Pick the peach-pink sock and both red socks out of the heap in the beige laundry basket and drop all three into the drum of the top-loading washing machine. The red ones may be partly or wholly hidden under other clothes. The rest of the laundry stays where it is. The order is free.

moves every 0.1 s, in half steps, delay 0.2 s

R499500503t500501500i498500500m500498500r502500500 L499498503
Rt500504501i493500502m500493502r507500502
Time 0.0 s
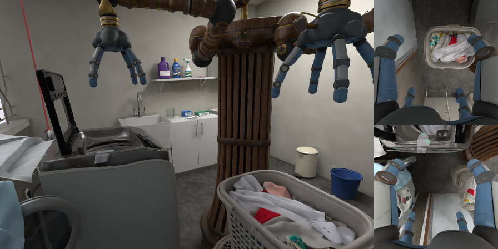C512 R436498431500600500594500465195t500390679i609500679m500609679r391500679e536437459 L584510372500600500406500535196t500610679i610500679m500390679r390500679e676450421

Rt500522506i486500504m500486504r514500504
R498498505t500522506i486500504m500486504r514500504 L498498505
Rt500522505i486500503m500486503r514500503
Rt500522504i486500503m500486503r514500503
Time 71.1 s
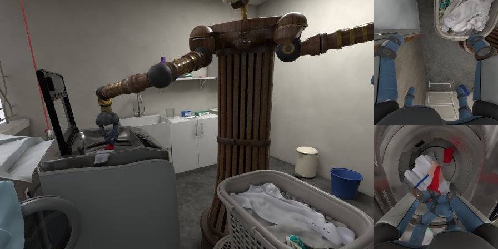C512 R384583525500600500594500465000t500497673i484500650m501516681r525500613e471494473 L660505381500600500406500535196t500610679i610500679m500390679r390500679e728452459

hold
hold
Rt500494501m499502499
R501500502t500490503m499506501
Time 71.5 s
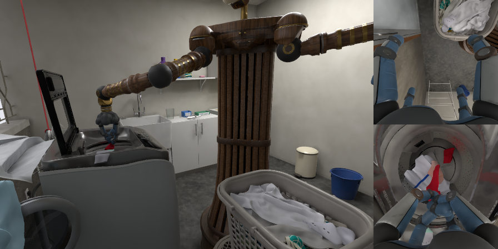C512 R384583525500600500594500465000t500497673i484500650m501516681r525500613e471494473 L660505381500600500406500535196t500610679i610500679m500390679r390500679e728452459

Rt500490503m499506501
Rt500490502m500506500
Rt500490502m500506500
Rt500490501m500506500
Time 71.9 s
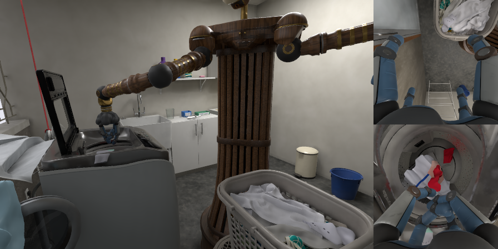C512 R384583525500600500594500465013t500487676i484500650m500520681r525500613e471494473 L660505381500600500406500535196t500610679i610500679m500390679r390500679e728452459

Rt500490501m500506500
Rt500490501m500506500
Rt500490501m500506500
Rt500494500m500506500
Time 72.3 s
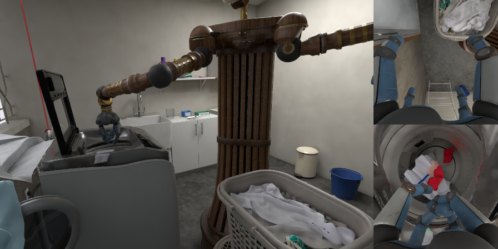C512 R384583525500600500594500465031t500475677i484500650m500526680r525500613e471494473 L660505381500600500406500535196t500610679i610500679m500390679r390500679e728452459

Rt500498498m500506499
Rt500502497m500505499
Rm500503499
hold
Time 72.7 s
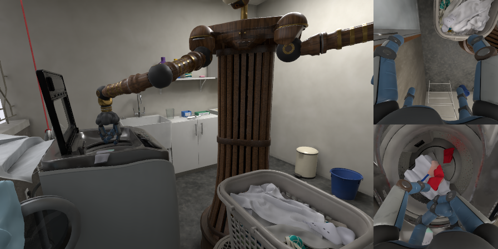C512 R384583525500600500594500465045t500468677i484500650m500533680r525500613e471494473 L660505381500600500406500535196t500610679i610500679m500390679r390500679e728452459

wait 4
R499478503
R499452503
R501434502
R504422500e504470491
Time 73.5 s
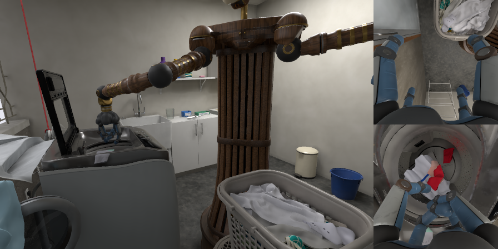C512 R384582525500600500594500465045t500470675i484500650m500535679r525500613e471493473 L660505381500600500406500535196t500610679i610500679m500390679r390500679e728452459

R512412496e512460484
R519406492e517452482
R528404485e527452479
R537408480
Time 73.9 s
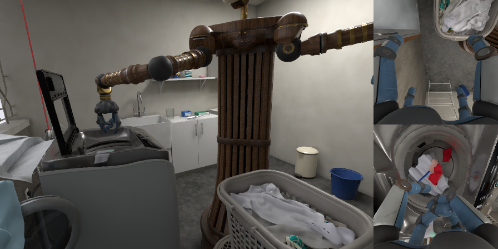C512 R384567525500600500594500465045t500470675i484500650m500535679r525500613e473484470 L660505381500600500406500535196t500610679i610500679m500390679r390500679e728452459

R547420477
R549428476
R544440476
R538452482
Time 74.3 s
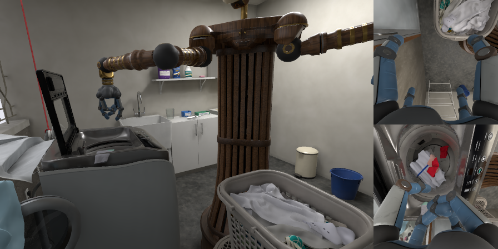C512 R393545520499600500594501465045t500470675i484500650m500535679r525500613e481474465 L660505381500600500406500535196t500610679i610500679m500390679r390500679e728452459

R529464487
R520474491
R509486495
hold
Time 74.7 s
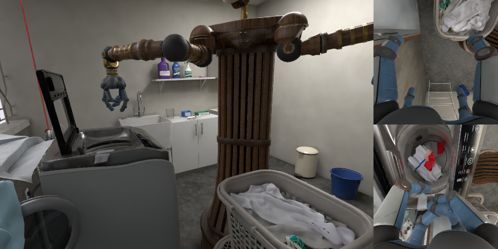C512 R402533515499600500594501465045t500470675i484500650m500535679r525500613e490467461 L660505381500600500406500535196t500610679i610500679m500390679r390500679e728452459

hold
hold
hold
hold
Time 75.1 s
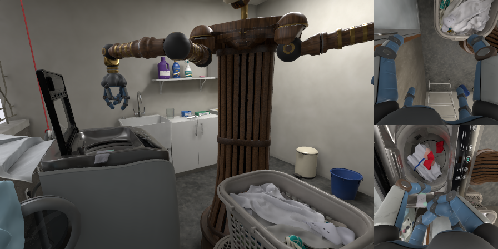C512 R403531514500600500594500465045t500470675i484500650m500535679r525500613e491466460 L660505381500600500406500535196t500610679i610500679m500390679r390500679e728452459

hold
hold
hold
hold
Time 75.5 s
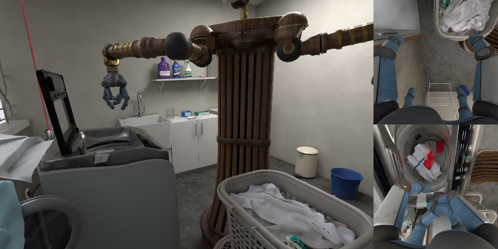C512 R403531514500600500594500465045t500470675i484500650m500535679r525500613e491466460 L660505381500600500406500535196t500610679i610500679m500390679r390500679e728452459

hold
hold
hold
hold
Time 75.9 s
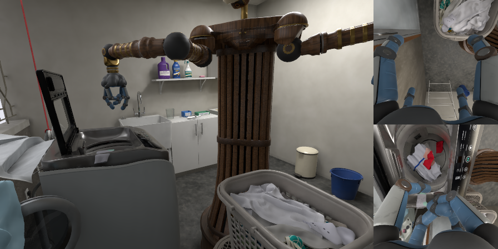C512 R403531514500600500594500465045t500470675i484500650m500535679r525500613e491466460 L660505381500600500406500535196t500610679i610500679m500390679r390500679e728452459

done
